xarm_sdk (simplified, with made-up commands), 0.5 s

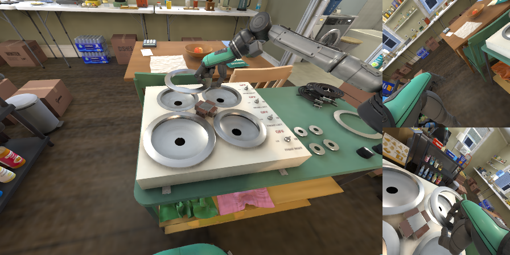R 633 -159 930, 3 11 -99, 33 94 11, 8, tips 18 30 107, 18 61 108, 6 45 63, -11 43 56, -22 42 51. L 517 382 1023, 0 0 -100, -100 0 0, 96, tips 15 12 123, 21 -106 124, 4 -106 125, -13 -107 122, -28 -104 102. Base. Head -10 33. Camera 193 -13 1194, 67 -15 -73, -17 -98 4
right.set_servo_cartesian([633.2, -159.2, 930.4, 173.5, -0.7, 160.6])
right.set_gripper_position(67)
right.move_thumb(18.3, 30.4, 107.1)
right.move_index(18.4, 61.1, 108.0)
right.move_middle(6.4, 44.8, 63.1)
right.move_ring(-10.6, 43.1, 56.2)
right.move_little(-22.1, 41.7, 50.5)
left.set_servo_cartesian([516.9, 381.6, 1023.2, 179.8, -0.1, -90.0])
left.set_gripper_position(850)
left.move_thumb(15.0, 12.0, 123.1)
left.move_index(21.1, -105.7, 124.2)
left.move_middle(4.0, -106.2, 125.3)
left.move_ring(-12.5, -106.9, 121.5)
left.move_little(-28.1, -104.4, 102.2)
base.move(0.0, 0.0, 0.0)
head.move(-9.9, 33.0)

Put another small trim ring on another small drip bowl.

right.set_servo_cartesian([633.2, -160.8, 930.4, 173.3, -0.7, 160.6])
right.set_gripper_position(0)
right.move_thumb(17.3, 39.4, 103.2)
right.move_index(20.4, 48.9, 99.8)
right.move_middle(6.4, 44.9, 63.1)
right.move_ring(-10.8, 43.3, 56.1)
right.move_little(-21.7, 41.7, 50.5)
left.set_servo_cartesian([516.8, 379.8, 1023.9, 179.8, 0.0, -90.0])
base.move(0.0, 52.7, 0.0)
